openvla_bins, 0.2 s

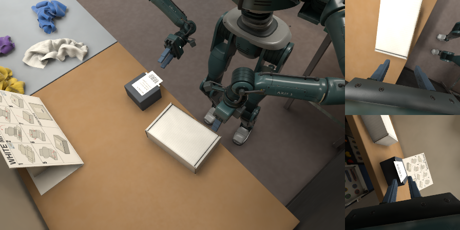R -45 -229 1161, -56 80 -23, -27 -43 -86, 28. L 166 20 892, -12 53 84, 63 -61 48, 66. Base. Camera 1001, -7 -48 -88

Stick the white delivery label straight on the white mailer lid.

131 137 131 140 117 137 65 128 128 128 128 128 128 154 128 128 128
